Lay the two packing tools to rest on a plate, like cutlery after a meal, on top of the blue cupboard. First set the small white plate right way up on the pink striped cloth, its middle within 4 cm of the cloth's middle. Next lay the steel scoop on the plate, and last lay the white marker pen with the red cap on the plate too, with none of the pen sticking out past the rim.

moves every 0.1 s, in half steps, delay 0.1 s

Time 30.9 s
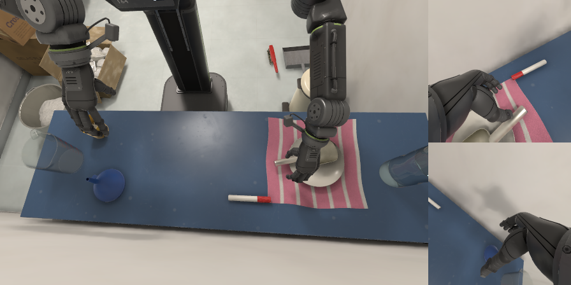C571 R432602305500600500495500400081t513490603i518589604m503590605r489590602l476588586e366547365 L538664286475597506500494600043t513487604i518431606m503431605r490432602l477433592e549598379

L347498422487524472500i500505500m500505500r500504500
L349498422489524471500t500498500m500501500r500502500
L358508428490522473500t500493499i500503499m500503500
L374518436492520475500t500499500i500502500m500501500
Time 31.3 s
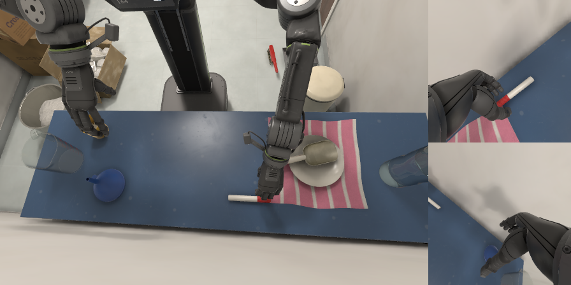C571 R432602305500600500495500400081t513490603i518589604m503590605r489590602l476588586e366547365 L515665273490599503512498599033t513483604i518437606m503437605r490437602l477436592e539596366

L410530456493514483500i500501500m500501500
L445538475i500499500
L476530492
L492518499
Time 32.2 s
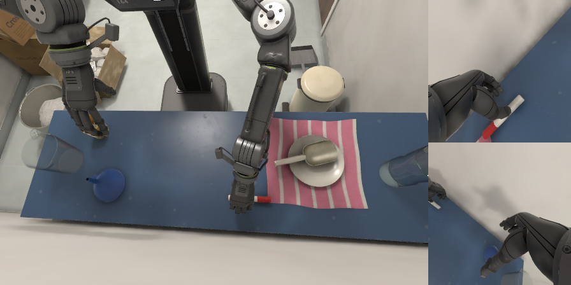C571 R432602305500600500495500400081t513490603i518589604m503590605r489590602l476588586e366547365 L501671265499600500520500598032t513482604i518438605m503438605r490438602l477436592e525600356

hold
L501496504
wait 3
L497522505500500498500
L497546505
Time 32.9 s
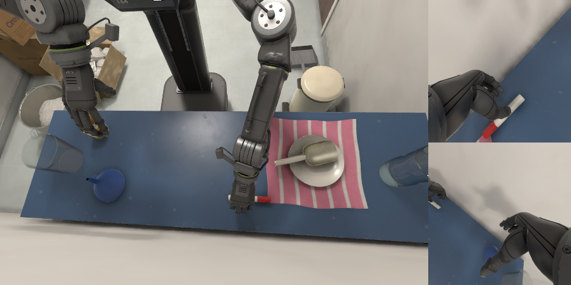C571 R432602305500600500495500400081t513490603i518589604m503590605r489590602l476588586e366547365 L502671265499600500519500598032t513482604i518438605m503438605r490438602l477436592e525599356

L495562505
L495562505
L495544505
L499524504
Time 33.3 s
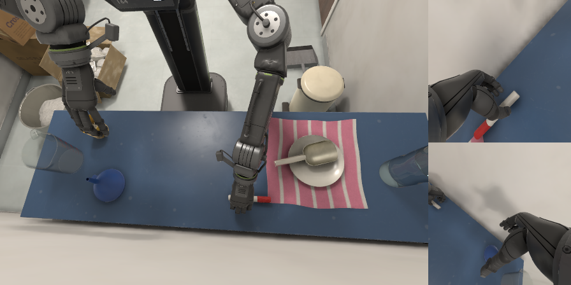C571 R432602305500600500495500400081t513490603i518589604m503590605r489590602l476588586e366547365 L501679266500600500520500598032t513483604i518438605m503438605r490438602l477436592e522604355

hold
hold
hold
hold
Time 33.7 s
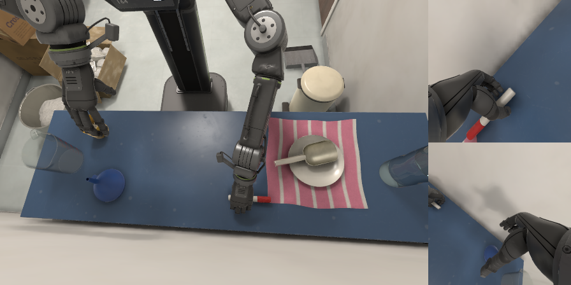C571 R432602305500600500495500400081t513490603i518589604m503590605r489590602l476588586e366547365 L502682266500600500519500598032t513483604i518438605m503438605r490438602l477436592e521607355

hold
hold
L496498503
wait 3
L497496505t500495500i500504500m500505500r500505500l500505500
Le493494495
Li500504500m500505500r500505500l500505500
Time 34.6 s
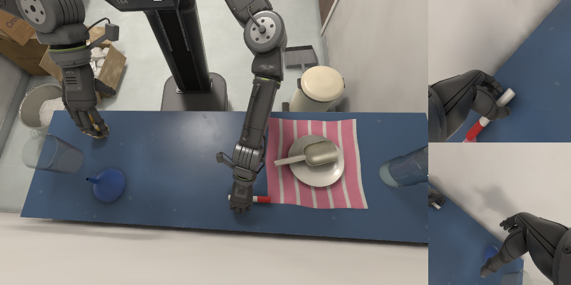C571 R432602305500600500495500400081t513490603i518589604m503590605r489590602l476588586e366547365 L501682266500600500519500598030t513482604i518439605m503439605r490439602l477437592e521607355

Lt500496500i500504500m500505500r500505500l500505500
Lt500496500i500504500m500505500r500505500l500505500
Li500504500m500505500r500505500l500505500
Lt500496500i500504500m500505500r500505500l500505500
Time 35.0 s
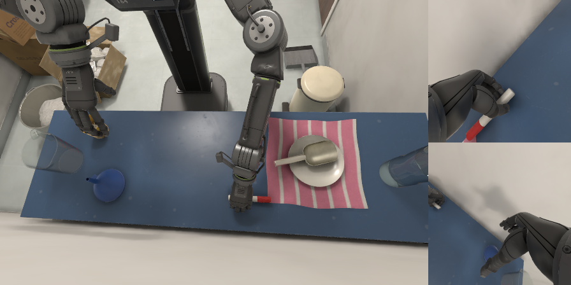C571 R432602305500600500495500400081t513490603i518589604m503590605r489590602l476588586e366547365 L501682266500600500520500598018t513476604i518444605m503446605r490445602l477444592e521606354

Lt500496500i500505500m500505500r500505500l500505500
Lt500499500i500501500m500501500r500504500l500504500
Lt500494498i500502499m500501499
Lt501488496i500504498m500501498
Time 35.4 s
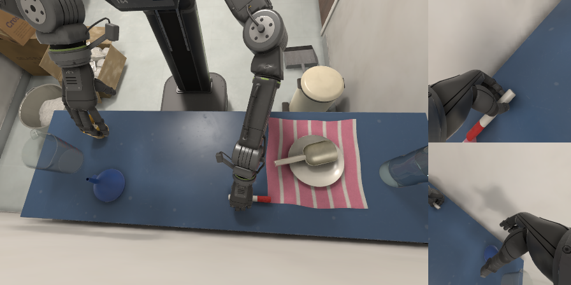C571 R432602305500600500495500400081t513490603i518589604m503590605r489590602l476588586e366547365 L501682266500600500520500598014t513475605i518447606m503449606r490451602l477450592e521605354

Lt501485495i499506498m500503498
Lt501487496r500502499
Li499508498m500505499r500503499l500501500
Li500508498
